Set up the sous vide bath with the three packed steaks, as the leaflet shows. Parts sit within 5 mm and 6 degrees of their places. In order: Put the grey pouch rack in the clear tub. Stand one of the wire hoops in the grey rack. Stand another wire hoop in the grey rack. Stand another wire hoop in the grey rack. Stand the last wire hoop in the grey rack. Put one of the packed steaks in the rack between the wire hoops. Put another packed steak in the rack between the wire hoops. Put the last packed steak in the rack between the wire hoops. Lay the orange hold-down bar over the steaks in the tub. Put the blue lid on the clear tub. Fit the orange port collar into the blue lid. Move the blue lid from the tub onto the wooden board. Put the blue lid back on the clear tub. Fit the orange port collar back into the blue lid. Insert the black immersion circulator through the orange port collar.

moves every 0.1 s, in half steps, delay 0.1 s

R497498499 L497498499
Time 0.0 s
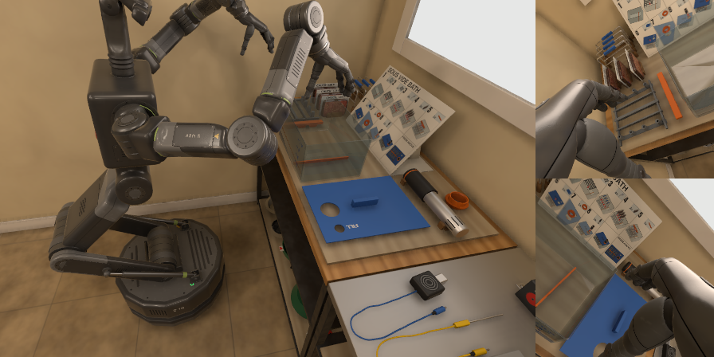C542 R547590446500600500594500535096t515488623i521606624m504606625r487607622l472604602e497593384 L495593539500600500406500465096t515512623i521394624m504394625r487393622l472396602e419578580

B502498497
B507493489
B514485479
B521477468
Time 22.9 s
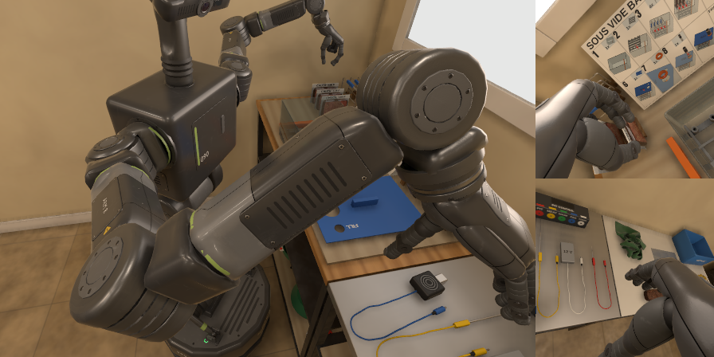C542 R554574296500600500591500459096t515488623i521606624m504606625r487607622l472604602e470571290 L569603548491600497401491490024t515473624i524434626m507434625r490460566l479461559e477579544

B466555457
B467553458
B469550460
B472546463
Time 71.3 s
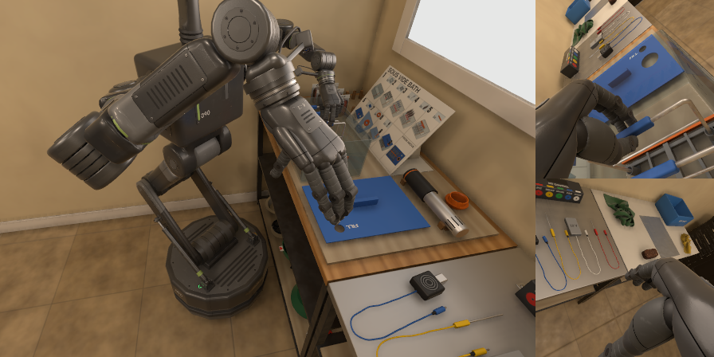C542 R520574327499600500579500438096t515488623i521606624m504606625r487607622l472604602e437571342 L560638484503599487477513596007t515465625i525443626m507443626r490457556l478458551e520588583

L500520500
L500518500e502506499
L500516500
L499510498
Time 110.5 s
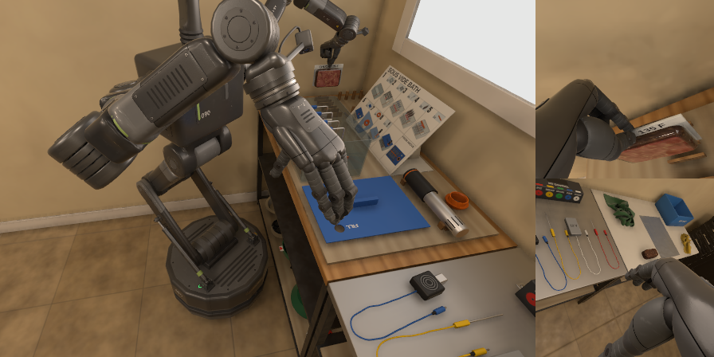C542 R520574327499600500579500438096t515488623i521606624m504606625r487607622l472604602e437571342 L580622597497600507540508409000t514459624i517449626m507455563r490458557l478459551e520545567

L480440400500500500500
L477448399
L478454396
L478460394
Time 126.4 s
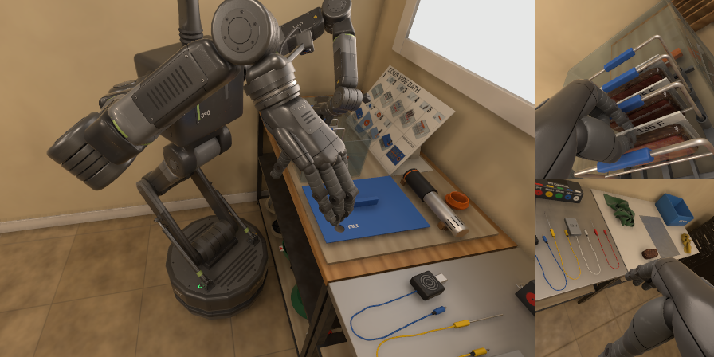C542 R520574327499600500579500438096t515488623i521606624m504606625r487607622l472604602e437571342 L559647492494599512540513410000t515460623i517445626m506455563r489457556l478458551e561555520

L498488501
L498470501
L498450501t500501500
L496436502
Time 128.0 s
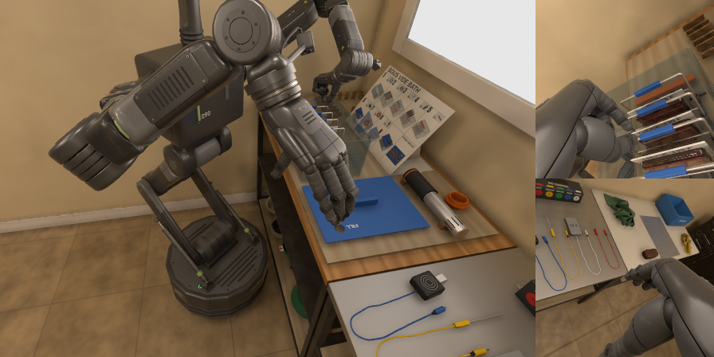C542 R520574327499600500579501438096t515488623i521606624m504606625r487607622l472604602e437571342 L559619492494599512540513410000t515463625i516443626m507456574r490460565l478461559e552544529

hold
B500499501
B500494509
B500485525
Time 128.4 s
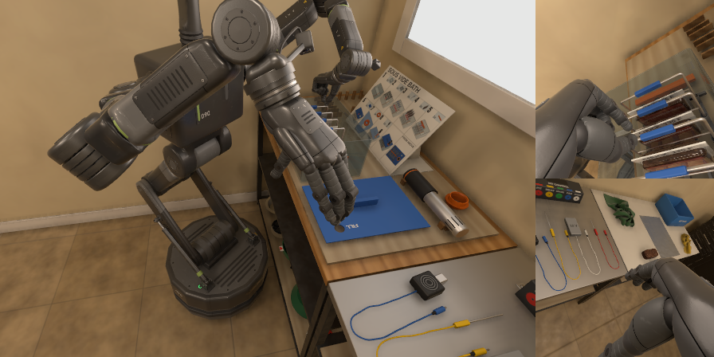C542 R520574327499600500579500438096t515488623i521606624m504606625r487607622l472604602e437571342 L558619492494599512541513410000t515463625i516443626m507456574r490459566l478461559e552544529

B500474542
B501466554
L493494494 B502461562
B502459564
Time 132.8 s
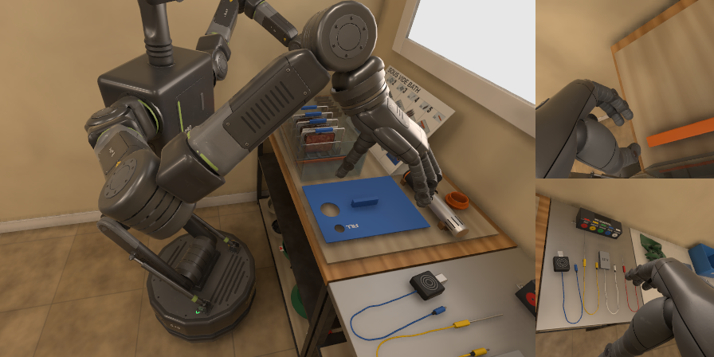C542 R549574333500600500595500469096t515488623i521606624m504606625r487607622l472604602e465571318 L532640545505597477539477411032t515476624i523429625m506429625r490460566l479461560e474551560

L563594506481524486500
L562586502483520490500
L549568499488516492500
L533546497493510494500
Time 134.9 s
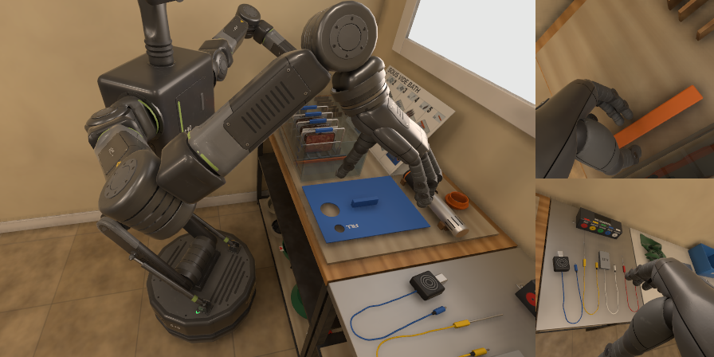C542 R549574333500600500595500469096t515488623i521606624m504606625r487607622l472604602e465571318 L548666545508591460518459410034t515478624i523429625m506429625r490460566l479461560e484575567

L498526501
hold
L499498498
hold
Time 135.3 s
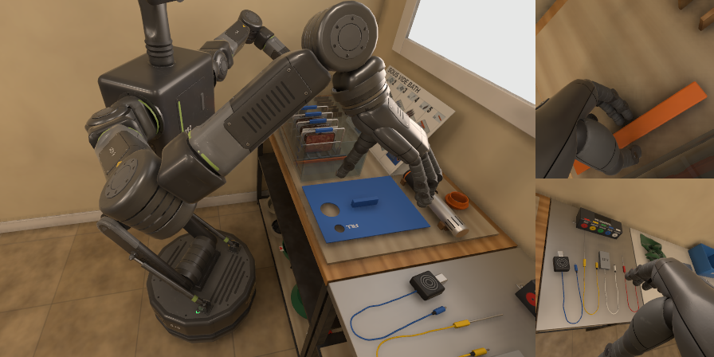C542 R549574333499600500595500469096t515488623i521606624m504606625r487607622l472604602e465571318 L548672545508591460518459410034t515478624i523429625m506429625r490460566l479461560e485579567

hold
Lt500495500i501504500m500505500
hold
Li500504500m500505500
Lt500496500i500504500m500505500
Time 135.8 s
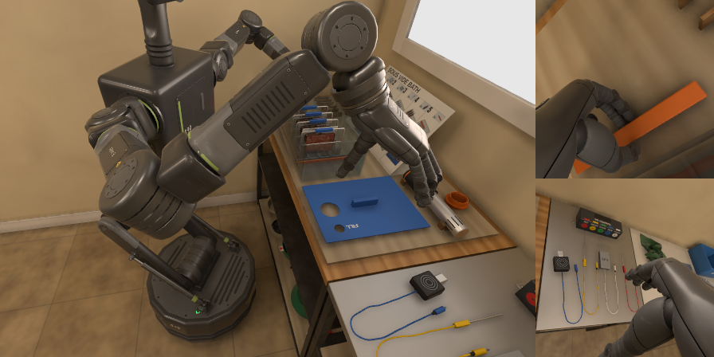C542 R549574333499600500595500469096t515488623i521606624m504606625r487607622l472604602e465571318 L548673545508591460518460410026t515474624i524432625m506433625r490460566l479461560e485579567

Lt500496500i500504500m500505500
Lt500501500i500504500m500501500
Lt500499500i499500500m500501499
Lt501492498i499501499m500503498r500500499l500500499
Lt501486497i499503499m500506498r500500497l500500497
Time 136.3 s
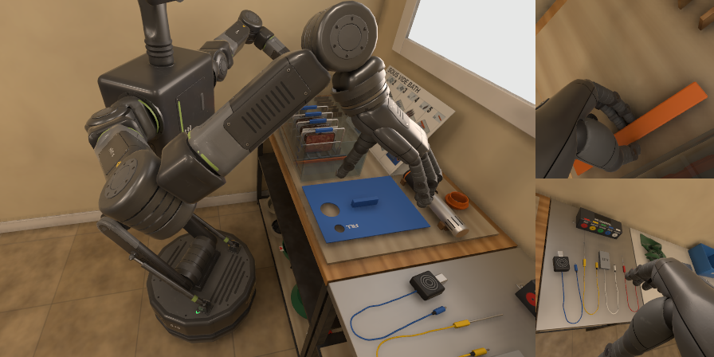C542 R549574333499600500595500469096t515488623i521606624m504606625r487607622l472604602e465571318 L548673545508591460518459410024t515474625i524436625m506435626r490460566l479461560e485579567

Lt501484496i499506499m500507498l501500497
Lt501486496i499507498r500500497
Li499508498m500508497r500500497l501499498
L494490500500498500500l501500498
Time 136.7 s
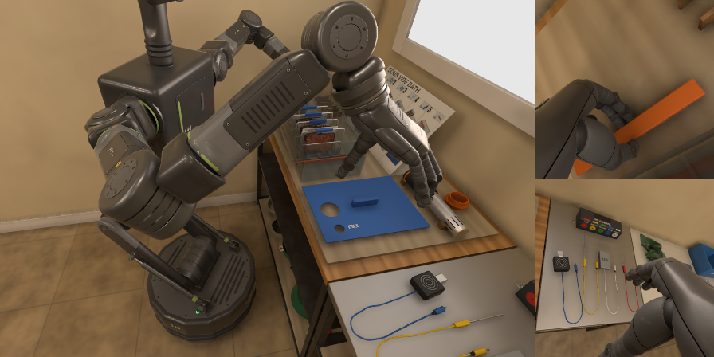C542 R549574333499600500595500469096t515488623i521606624m504606625r487607622l472604602e465571318 L548672545508591460518460410020t515471624i523436625m506436625r490460563l479461557e485579567

L487472499500496500500r500500497l500500498
L468454500501488502500m499508497r500500497l500500498
L440440501501478502500
L418432502502468504500r500499497l500499498
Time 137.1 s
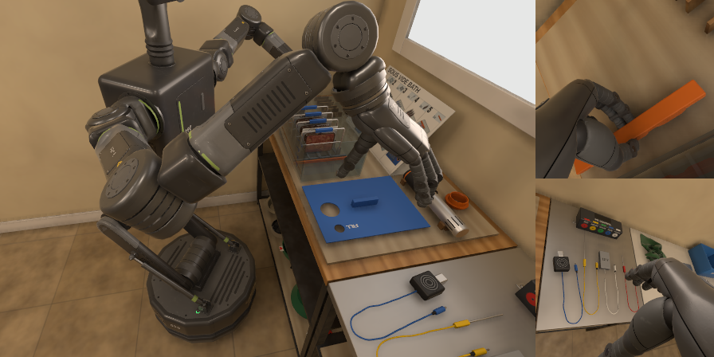C542 R549574333499600500595500469096t515488623i521606624m504606625r487607622l472604602e465571318 L545668545509592461522460411018t515470624i523436625m507437625r490460560l479460554e483573567

L411426500503462503500
L415426499502460504500
L420428496502460504500r500499499l500499498
L429428491502460504500
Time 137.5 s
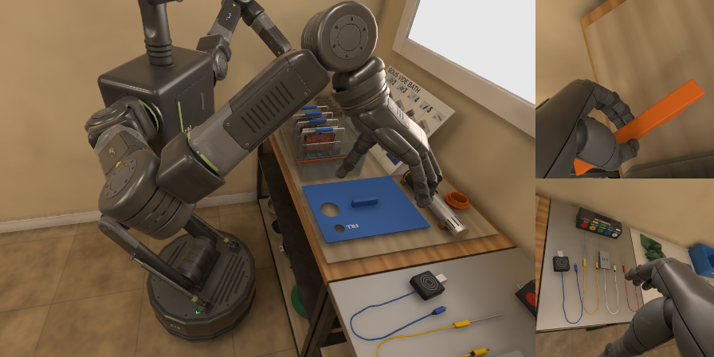C542 R548574333499600500595500469096t515488623i521606624m504606625r487607622l472604602e465571318 L529655546517592466543462418018t515470624i523436625m506437625r490459557l478459552e473553562

L435428484502460506500
L445426477502460506500t500488497r499499499
L456422468502460504500e445474482
L476424458502460504500e458502502
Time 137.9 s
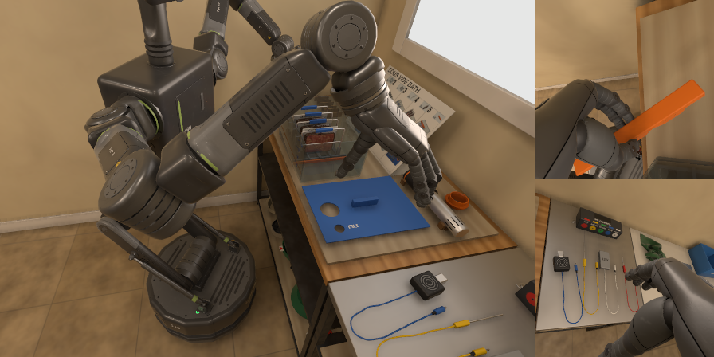C542 R548574333499600500595500469096t515488623i521606624m504606625r487607622l472604602e465571318 L516641543523593473565464433018t515470624i523436625m506437625r490458556l478458551e461540555

L497430447502460504500e487520516
L524442442502462504500e528514510
L546454438502460504500e563504500
L558470437500460504500e582498490
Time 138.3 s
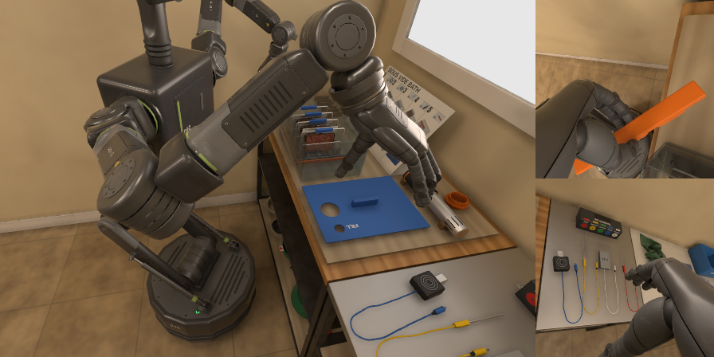C542 R548574333500600500595500469096t515488623i521606624m504606625r487607622l472604602e465571318 L514627534528594482582467453018t515470624i523437625m506437625r490458556l478458551e458541556

L567482437500460504500
L572490440502462504500
L578496442501460502500
L584504441501460502500
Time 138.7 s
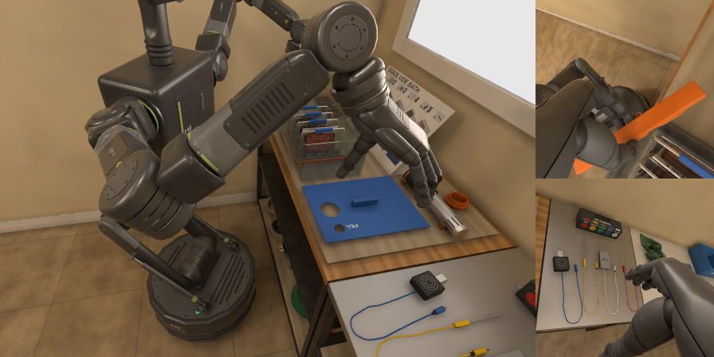C542 R549574333500600500595500469096t515488623i521606624m504606625r487607622l472604602e465571318 L527623522528595491593470477018t515470624i523437625m506437625r490458556l478458551e476540553

L588512442501460502500e599494441
L589520443501462502500
L588528446503464501500e592516444
L571532457502470499500e576532464
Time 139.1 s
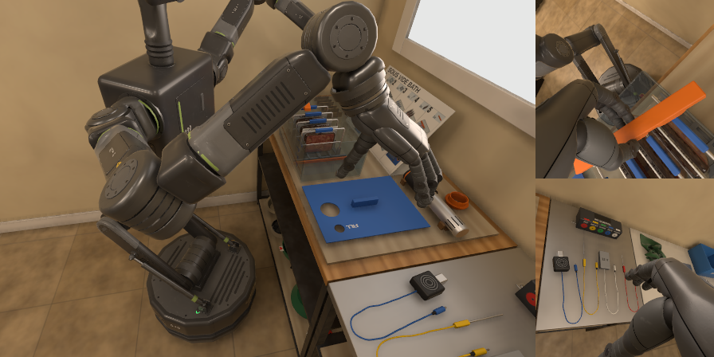C542 R549574333500600500595500469096t515488623i521606624m504606625r487607622l472604602e465571318 L544625511527596500596473504018t515470624i523437625m506437625r490458556l478458551e496540542

L548534474500480500500
L523526488499488498500
L507512497
hold
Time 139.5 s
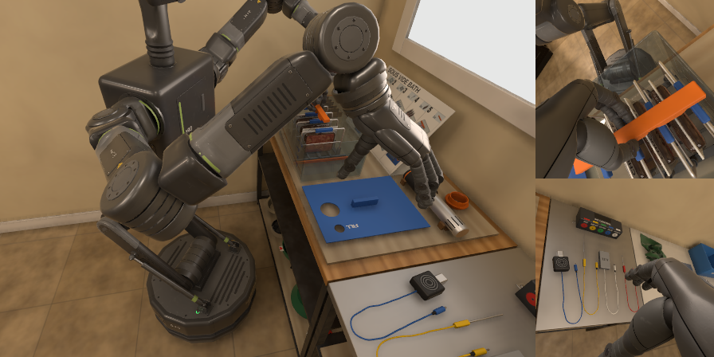C542 R549574333499600500595500469096t515488623i521606624m504606625r487607622l472604602e465571318 L555632505525597506595474519018t515470624i523437625m506437625r490458556l478458551e508544536

hold
hold
L500504504497500503500
L499510507496500506500
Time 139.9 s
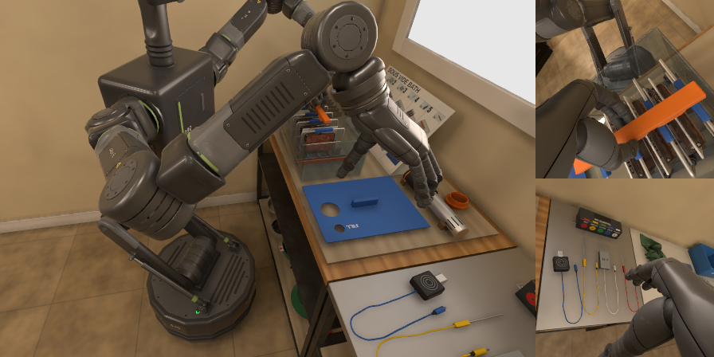C542 R549574333500600500595500469096t515488623i521606624m504606625r487607622l472604602e465571318 L555632505526596506594473519018t515470624i523437625m506437625r490458556l478458551e508545536

L498516510497500508500
L497516508499500507500
L498516505
L496516502
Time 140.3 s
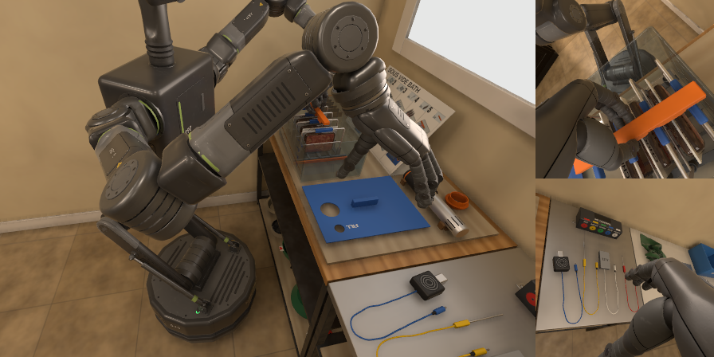C542 R549574333499600500595500469096t515488623i521606624m504606625r487607622l472604602e465571318 L555635506521598504596478520018t515470624i523437625m506437625r490458556l478458551e510547536

L497514499
L497512499
L497506499
L497502499
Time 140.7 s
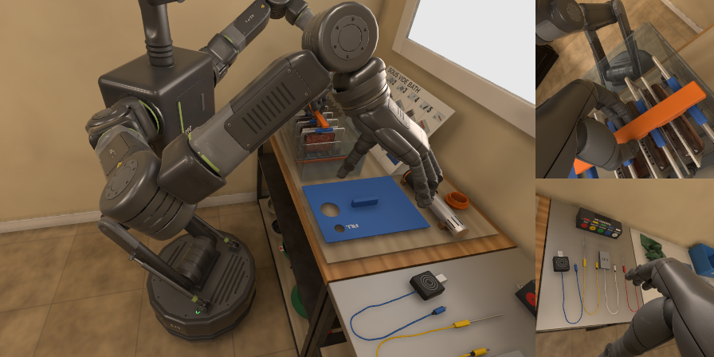C542 R549574333499600500595500469096t515488623i521606624m504606625r487607622l472604602e465571318 L555639507521598504596479520018t515470624i523437625m506437625r490458556l478458551e511549536

hold
L498498496
R497498499 L500498494
L500498494
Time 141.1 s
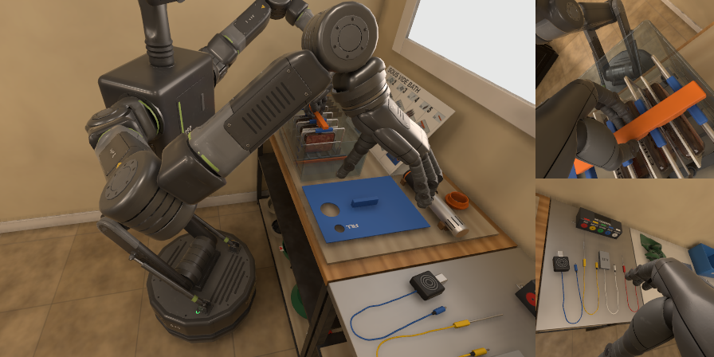C542 R549574333499600500595500469096t515488623i521606624m504606625r487607622l472604602e465571318 L555639506521598504596479520018t515470624i523437625m506437625r490458556l478458551e512549536

L500498494
L498498494
L498498496
hold
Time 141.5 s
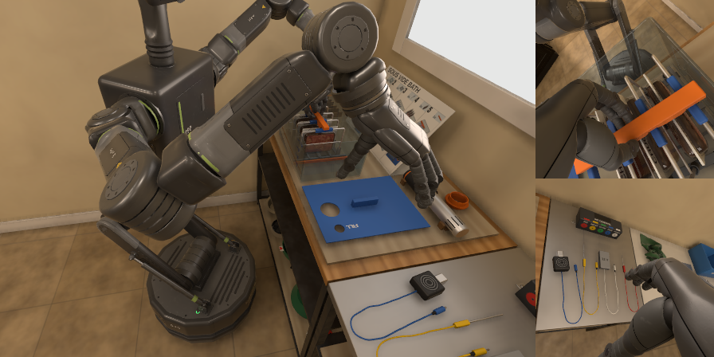C542 R549574332499600500595500469096t515488623i521606624m504606625r487607622l472604602e465571318 L556639505521598504596479520018t515470624i523437625m506437625r490458556l478458551e512549535

hold
hold
hold
L498494501t501489497i500505498r500499500
L498490501t500495499i500502499m500503499
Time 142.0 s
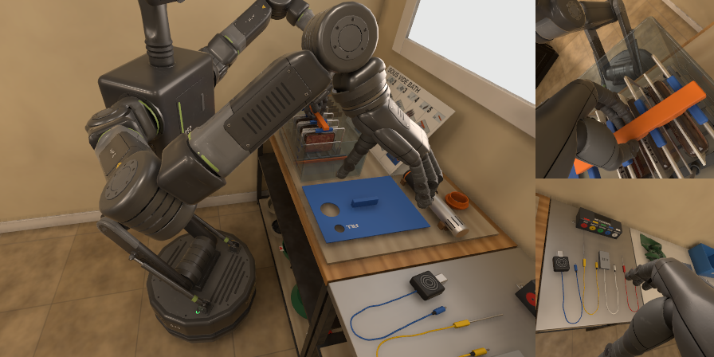C542 R549574333499600500595500469096t515488623i521606624m504606625r487607622l472604602e465571318 L556639505521598504596479520018t515470624i523437625m506437625r490458556l478458551e512549535

L497480499t500501500i500499500m500499500r500501500
L497468499r500501500
L497446499t500502500i500498500m500498500
L498426501t500504500i500496500m500495500r500500501l500501501
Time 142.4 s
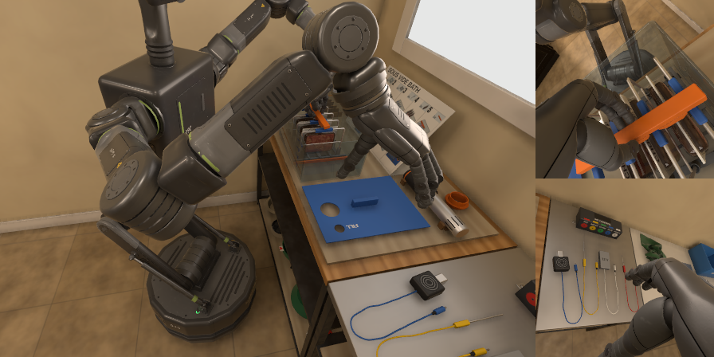C542 R549574333499600500595500469096t515488623i521606624m504606625r487607622l472604602e465571318 L556636505521598504596479520020t514471624i523436625m506436625r490458556l478458551e511548535

L497418499t500505500i500495500m500494500r500502503
L497424499r500501506l500501504e481484506
L497450499i500497500l501501503e490502513
L498478501r500500503l501501506e499510513
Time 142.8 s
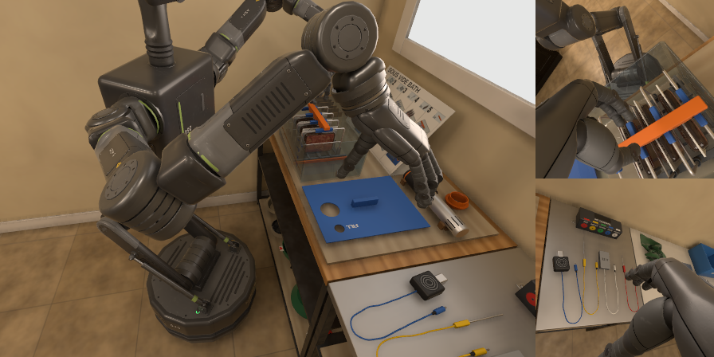C542 R549574332499600500595500469096t515488623i521606624m504606625r487607622l472604602e465571318 L556621505521598504596479520030t514476624i523431625m506430625r490460559l478459552e506543536

Lr500500502
Lr500500502l500501504
Lr500500502l500500502
Lr500500502
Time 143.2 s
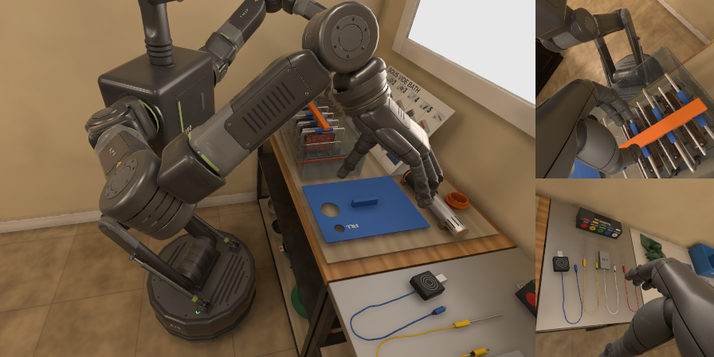C542 R549574333499600500595500469096t515488623i521606624m504606625r487607622l472604602e465571318 L556619505521598504596479520032t514476624i523430625m506430625r490460563l478461558e506544537

Lr500500502
hold
hold
B501499505
B502498513
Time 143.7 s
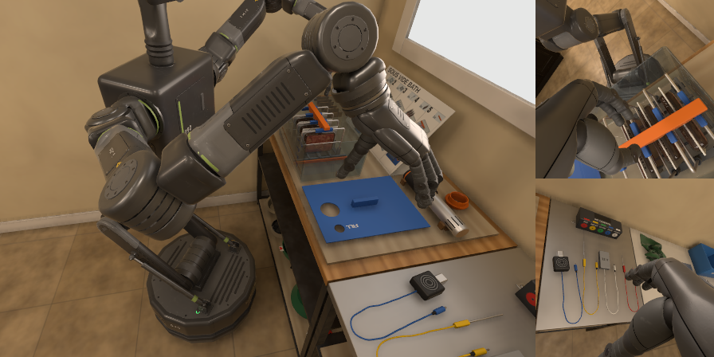C542 R549574333499600500595500469096t515488623i521606624m504606625r487607622l472604602e465571318 L556619505521598504596479520032t514476624i523430625m506430625r490460566l478461559e506544537

B503496523
B504494531
B506493540
B507492547
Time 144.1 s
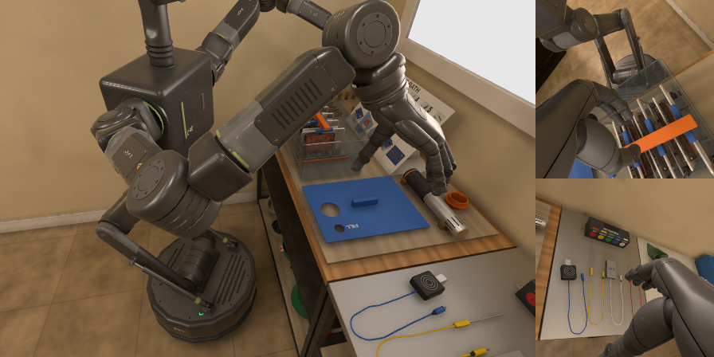C542 R558574340500600500597500476096t515488623i521606624m504606625r487607622l472604602e474571318 L551619512520598505594479527032t514476624i523430625m506430625r490460566l478461559e500544540

B508491555
B509490562
B511489567
B511488571
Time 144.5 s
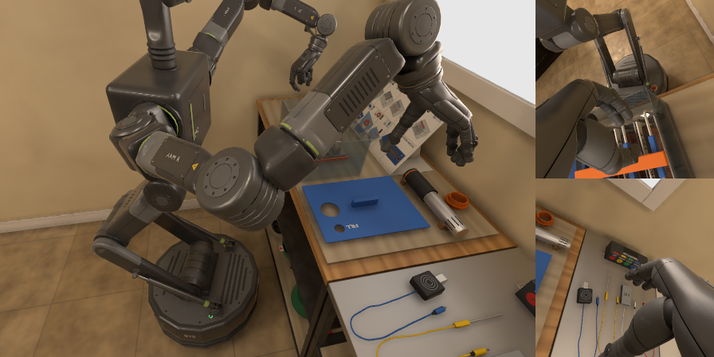C542 R576574358500600500600500494096t515488623i521606624m504606625r487607622l472604602e495571322 L539619526519598509588479544032t514476624i523430625m506430625r490460566l478461559e485544545

B511487574
B512487578
B513486581
B512487580
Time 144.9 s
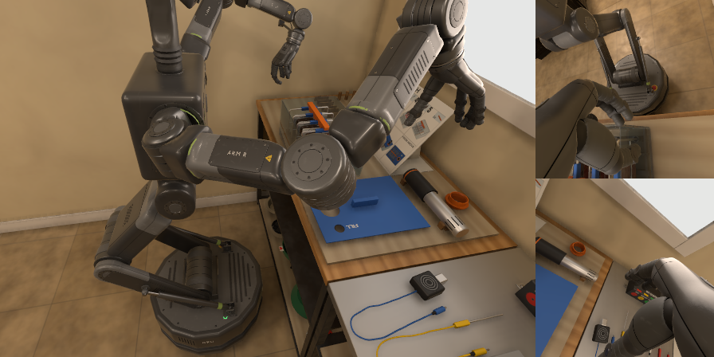C542 R595574386500600500598500517096t515488623i521606624m504606625r487607622l472604602e524571332 L519619541517598513575479563032t514476624i523430625m506430625r490460566l478461559e464544547

B512487578
B512487578
B512487576
B511488570
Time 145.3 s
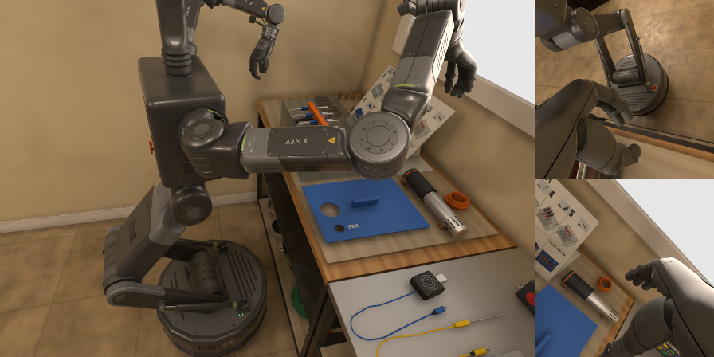C542 R607574419500600499591501541096t515488623i521606624m504606625r487607622l472604602e551571350 L496619552513598517558479579032t514476624i523430625m506430625r490460566l478461559e440544544

B510489566
B509490561
B508491554
B507492547
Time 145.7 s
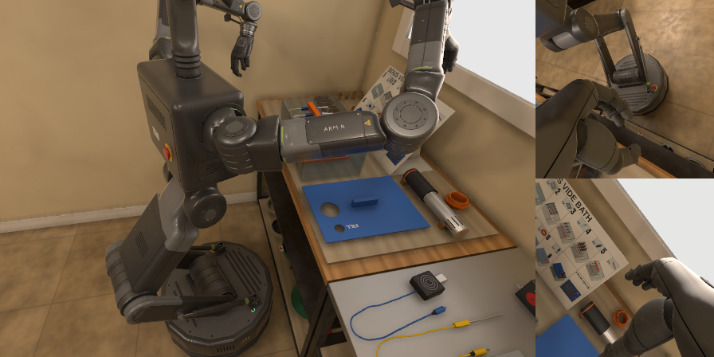C542 R610574448500600499582501558096t515488623i521606624m504606625r487607622l472604602e570571370 L476619556510598519541479589032t514476624i523430625m506430625r490460566l478461559e422544537

B506493539
B504495530
B503497521
B502498512
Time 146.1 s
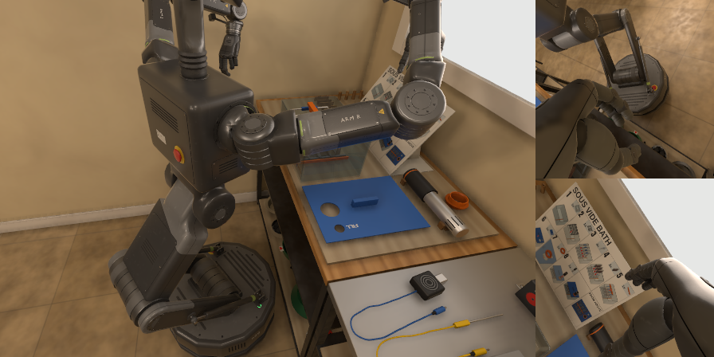C542 R610574464500600499575501566096t515488623i521606624m504606625r487607622l472604602e579571384 L464619557507598520531479593032t514476624i523430625m506430625r490460566l478461559e412544531

hold
hold
hold
hold
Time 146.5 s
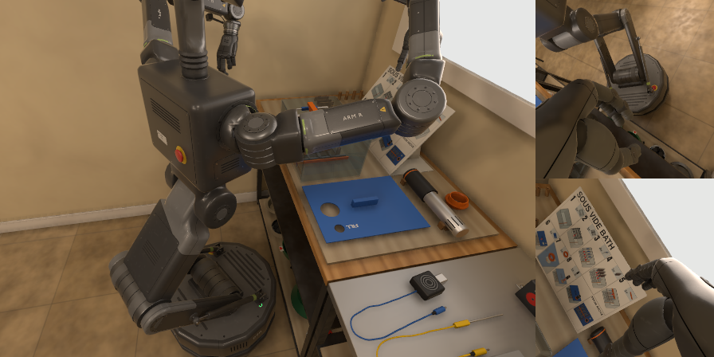C542 R609574466500600499574500567096t515488623i521606624m504606625r487607622l472604602e581571386 L463619557507598520530479593032t514476624i523430625m506430625r490460566l478461559e410544530

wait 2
Ri501500500r500495501
Rm501500500r500472499l501485506
Ri502500500m502500500r501440477l505454502
Rr502441452l507437478
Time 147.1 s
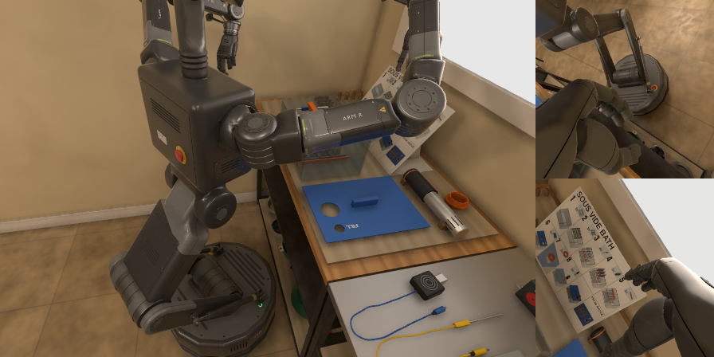C542 R609574466500600499574500567096t515488623i522605624m504606625r487598623l472601604e581571386 L463619557507598520530479593032t514476624i523430625m506430625r490460566l478461559e410544530

Rr505466447l506452454
Rr503492467l504481457
Rr500500489l500499478
Rr500500498l501500496
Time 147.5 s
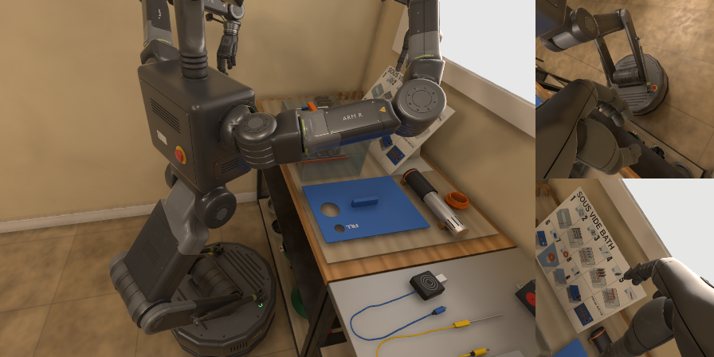C542 R609574466500600499574500567096t515488623i523606624m506606625r490540569l478538567e581571386 L463619557507598520530479593032t514476624i523430625m506430625r490460566l478461559e410544530

R497498493500502500500t500504501i501493501m500496500r499500498l501500497
R493500483500510500500t500510501i501487501m500490500
R488510472500518500500t500511501i500486501m500488500
R484532461500528500500t500513500i500488500m500488500
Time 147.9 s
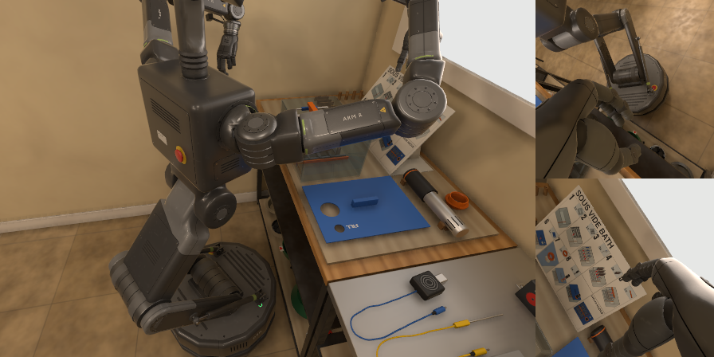C542 R609575465500600499576501565093t515492624i524598625m506602625r490540566l479539560e581571385 L463619557507598520530479593032t514476624i523430625m506430625r490460566l478461559e410544530

R483550455500536500500t500512500i500489500m500488500
R483558455500540500500t500513500i500489500m500488500
R483558459500540500500t500514500i500489500m500488500
R482560462500540500500t500512500i500488500m501488500e500516470
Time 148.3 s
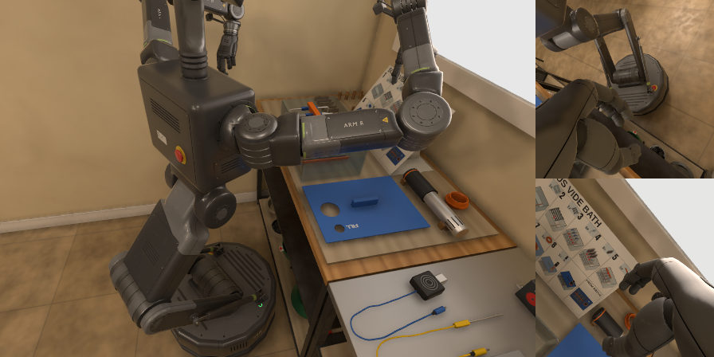C542 R606583457500600500589500546062t515508624i524583626m506586625r490540566l479539559e582575378 L463619557507598520530479593032t514476624i523430625m506430625r490460566l478461559e410544530

R483556464500540500500t500510500i500495500m501488500e498506468
R485554463500542500500t500507500i500494500m500495500e496496476
R485552465500542500500t500502500m500495500e495490478
R486550467500540500500t500503500e494484481
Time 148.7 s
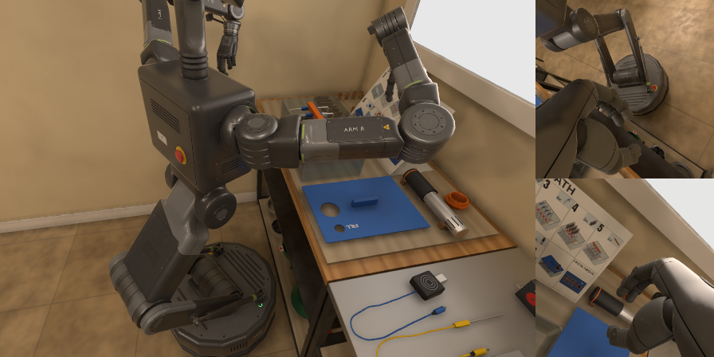C542 R603595450500600500598500519037t515521624i524573626m507573625r490540566l479539559e582577372 L463619557507598520530479593032t514476624i523430625m506430625r490460566l478461559e410544530

R487552469501540502500t500506499i500496499m500495499e494482485
R487550469501540502500t499500500i500500499m500499500e494482492
R487550469500542500500t499500500i500501500e494478496
R488548470500540500500t500498500e494478502
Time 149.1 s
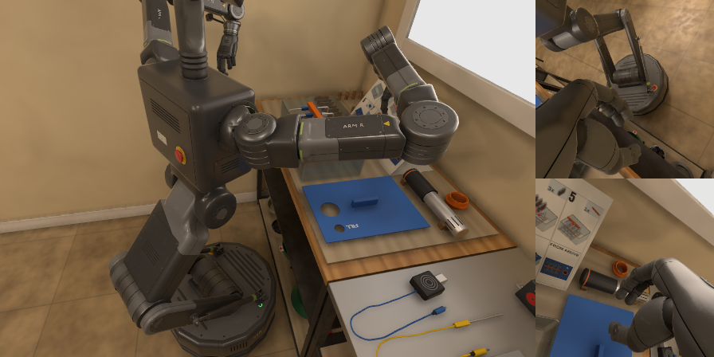C542 R600606443500600500600500491029t515525624i524568625m506569625r490540566l479539559e580574368 L463619557507598520530479593032t514476624i523430625m506430625r490460566l478461559e410544530

R488550470498540501500e496478500
R488550470500540500500e495478504
R488550470500542500500e495476509
R485552469500542500500e496480510
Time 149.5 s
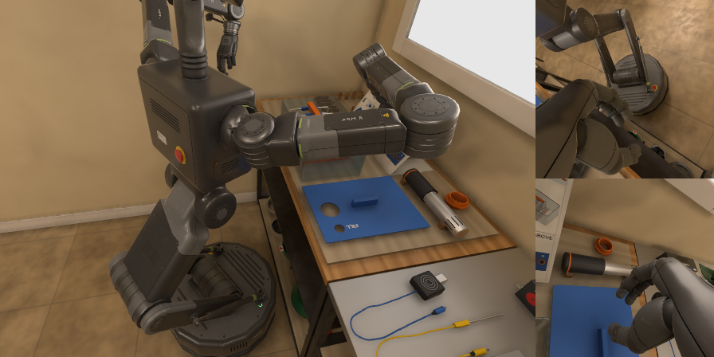C542 R598617438500600500593500464032t515523624i524571625m506570625r490540566l479539559e579570368 L463619557507598520530479593032t514476624i523430625m506430625r490460566l478461559e410544530

R487552469500542500500e496482512
R488552470500540500500e499490513
R488552470500540500500
R487554469500542500500
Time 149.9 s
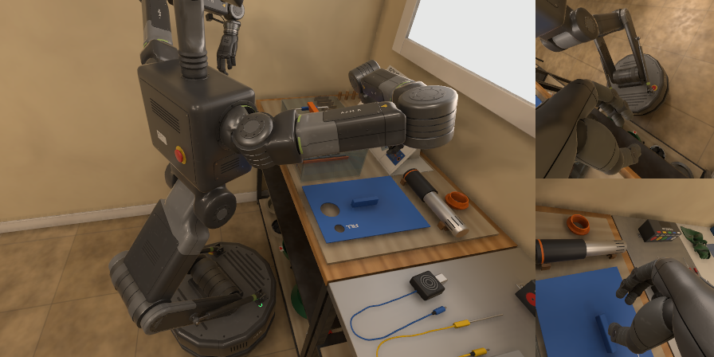C542 R595628432500600500579500439032t515523624i524571625m506570625r490540566l479539559e579566370 L463619557507598520530479593032t514476624i523430625m506430625r490460566l478461559e410544530

R487556469500542500500
R487556469501540502500
R486558467500540500500
R485562465500540500500
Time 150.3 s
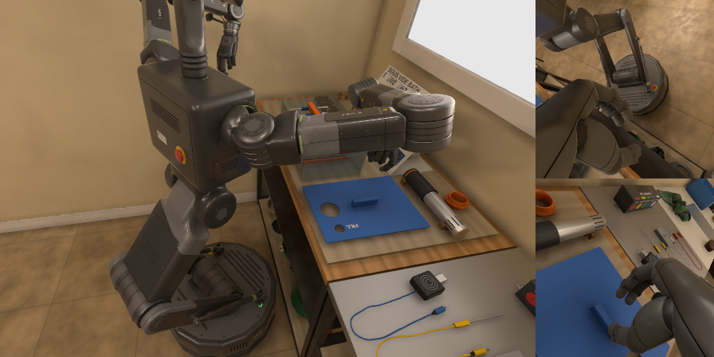C542 R593639426500600500558500419032t515523624i524571625m506570625r490540566l479539559e580571371 L463619557507598520530479593032t514476624i523430625m506430625r490460566l478461559e410544530

R485564465500540500500
R486566467500540500500
R488562470500536500500e504526500
R491550478500526500500
